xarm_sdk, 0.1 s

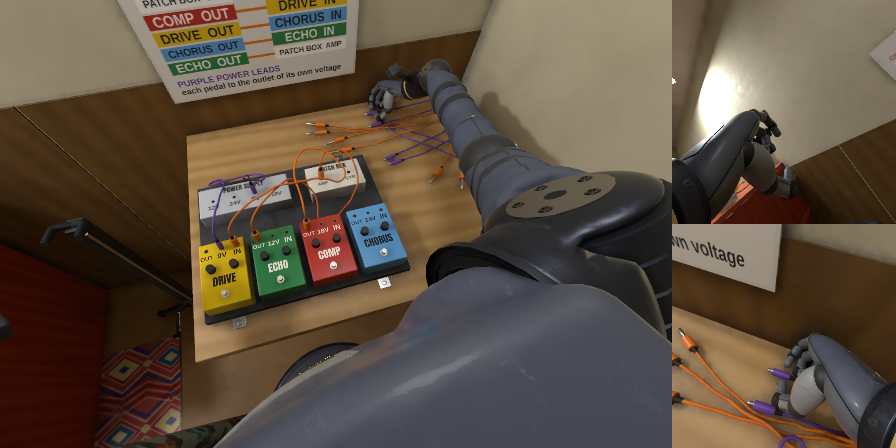R 624 -538 -1, 14 42 -90, 95 -32 0, 10, tips 17 29 106, 18 65 108, 6 43 74, -10 40 66, -21 39 60. L 522 285 297, 86 0 -51, -51 0 -86, 33, tips 16 -14 110, 15 -80 110, 6 -43 74, -10 -40 66, -21 -39 60. Base. Head -35 60. Camera 104 -38 600, 40 -28 -87, -58 -82 0
right.set_servo_cartesian([624.4, -537.8, -1.2, -179.8, -26.2, 71.3])
right.set_gripper_position(90)
right.move_thumb(17.4, 29.1, 106.3)
right.move_index(17.7, 65.2, 107.9)
right.move_middle(6.3, 43.4, 74.2)
right.move_ring(-9.8, 40.2, 66.2)
right.move_little(-21.3, 39.0, 59.6)
left.set_servo_cartesian([522.2, 285.3, 297.1, -120.4, -0.1, -90.1])
left.set_gripper_position(293)
left.move_thumb(15.7, -13.8, 109.6)
left.move_index(15.3, -80.5, 110.0)
left.move_middle(6.4, -43.3, 73.8)
left.move_ring(-9.8, -39.9, 65.7)
left.move_little(-21.5, -38.8, 59.6)
base.move(0.0, 0.0, 0.0)
head.move(-35.2, 60.5)

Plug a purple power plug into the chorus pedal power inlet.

right.set_servo_cartesian([625.1, -537.0, -5.3, -179.8, -26.2, 71.3])
right.set_gripper_position(88)
right.move_thumb(17.1, 29.4, 105.7)
right.move_index(17.4, 65.4, 107.2)
right.move_middle(6.3, 43.4, 74.6)
right.move_ring(-9.8, 40.6, 66.0)
right.move_little(-21.1, 38.9, 59.8)
left.set_gripper_position(292)
left.move_thumb(15.7, -13.8, 109.7)
left.move_index(15.2, -80.6, 110.0)
left.move_middle(6.4, -43.3, 74.0)
left.move_ring(-9.8, -40.0, 65.0)
left.move_little(-21.4, -38.7, 59.8)
